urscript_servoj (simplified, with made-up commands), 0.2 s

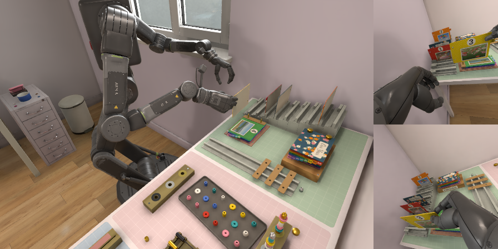R joints -22 22 -2 125 -21 -43 121, 413 -292 162, 81 40 -43, 41 -91 -7, 0, tips 15 40 124, 17 52 126, 6 45 63, -10 42 56, -22 41 51. L joints 41 21 -58 86 52 -44 16, 490 -41 116, -6 -37 -93, -80 58 -18, 31, tips 15 -24 124, 21 -70 125, 4 -69 125, -12 -70 122, -28 -72 109. Torso joints 393. Base. Camera 1 -998 644, 21 77 -60, 95 -31 -7
right: servoj([-0.3894, 0.3859, -0.0392, 2.1874, -0.3617, -0.7513, 2.1169])
right: rq_move(255)
right: set_thumb([0.015, 0.040, 0.124])
right: set_index([0.017, 0.052, 0.126])
right: set_middle([0.006, 0.045, 0.063])
right: set_ring([-0.010, 0.042, 0.056])
right: set_little([-0.022, 0.041, 0.051])
left: servoj([0.7166, 0.3701, -1.0089, 1.5016, 0.9090, -0.7630, 0.2791])
left: rq_move(173)
left: set_thumb([0.015, -0.024, 0.124])
left: set_index([0.021, -0.070, 0.125])
left: set_middle([0.004, -0.069, 0.125])
left: set_ring([-0.012, -0.070, 0.122])
left: set_little([-0.028, -0.072, 0.109])
set_torso([0.393])
set_base([0.000, 0.000, 0.0000])

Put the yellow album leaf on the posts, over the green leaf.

right: servoj([-0.4936, 0.4813, 0.0485, 2.2440, -0.1873, -0.7714, 2.1695])
right: set_thumb([0.016, 0.052, 0.120])
right: set_index([0.019, 0.040, 0.121])
right: set_middle([0.006, 0.045, 0.064])
right: set_ring([-0.011, 0.042, 0.056])
right: set_little([-0.021, 0.041, 0.051])
left: servoj([0.7169, 0.3692, -1.0093, 1.4991, 0.9089, -0.7619, 0.2780])
left: set_middle([0.004, -0.070, 0.125])
set_base([0.000, 0.000, -0.0001])
